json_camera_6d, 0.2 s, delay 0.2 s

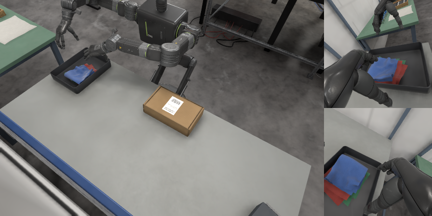R -573 -405 1344, 12 71 69, -59 61 -52, 96, tips 15 -11 123, 21 101 126, 4 106 126, -13 103 121, -28 103 103. L -386 -302 1288, -20 36 91, 97 19 14, 96, tips 15 11 123, 21 -104 125, 4 -106 126, -13 -106 121, -27 -100 105. Base. Camera 1883, 3 -59 -80
{"right": {"position": [-0.573, -0.405, 1.344], "rotation": [0.798, 0.344, -0.495, -0.590, 0.614, -0.525], "gripper": 0.096, "thumb": [0.015, -0.011, 0.123], "index": [0.021, 0.101, 0.126], "middle": [0.004, 0.106, 0.126], "ring": [-0.013, 0.103, 0.121], "little": [-0.028, 0.103, 0.103]}, "left": {"position": [-0.386, -0.302, 1.288], "rotation": [0.126, -0.911, 0.393, 0.971, 0.194, 0.138], "gripper": 0.096, "thumb": [0.015, 0.011, 0.123], "index": [0.021, -0.104, 0.125], "middle": [0.004, -0.106, 0.126], "ring": [-0.013, -0.106, 0.121], "little": [-0.027, -0.100, 0.105]}, "base": [0.000, 0.000, 0.000]}

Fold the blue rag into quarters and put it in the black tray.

{"right": {"position": [-0.575, -0.427, 1.332], "rotation": [0.790, 0.347, -0.505, -0.606, 0.565, -0.560], "gripper": 0.096, "thumb": [0.015, -0.012, 0.123], "index": [0.021, 0.106, 0.124], "middle": [0.004, 0.106, 0.125], "ring": [-0.013, 0.107, 0.121], "little": [-0.028, 0.104, 0.103]}, "left": {"position": [-0.353, -0.311, 1.267], "rotation": [0.039, -0.910, 0.413, 0.965, 0.141, 0.219], "gripper": 0.096, "thumb": [0.015, 0.012, 0.123], "index": [0.021, -0.106, 0.125], "middle": [0.004, -0.107, 0.125], "ring": [-0.013, -0.107, 0.121], "little": [-0.028, -0.104, 0.102]}, "base": [0.000, 0.000, 0.000]}
